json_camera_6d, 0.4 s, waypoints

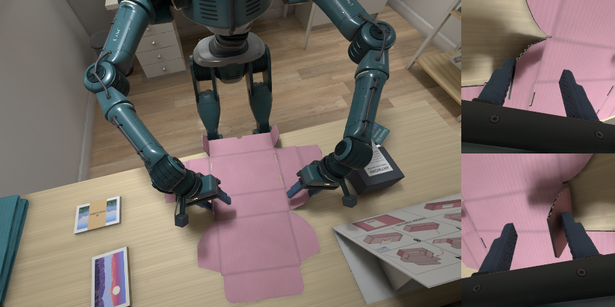R -37 143 647, 48 48 73, -87 33 36, 55. L 205 119 663, -35 57 74, -93 -9 -37, 55. Base. Camera 697, -7 -50 -86
{"right": {"position": [-0.037, 0.143, 0.647], "rotation": [0.067, 0.815, -0.576, -0.873, 0.327, 0.361], "gripper": 0.055}, "left": {"position": [0.205, 0.119, 0.663], "rotation": [0.146, 0.815, -0.560, -0.927, -0.085, -0.365], "gripper": 0.055}, "base": [0.000, 0.000, 0.000]}

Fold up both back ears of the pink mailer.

{"right": {"position": [-0.006, 0.143, 0.653], "rotation": [0.066, 0.813, -0.579, -0.856, 0.344, 0.386], "gripper": 0.055}, "left": {"position": [0.149, 0.120, 0.652], "rotation": [0.147, 0.816, -0.559, -0.914, -0.105, -0.393], "gripper": 0.055}, "base": [0.000, 0.000, 0.000]}
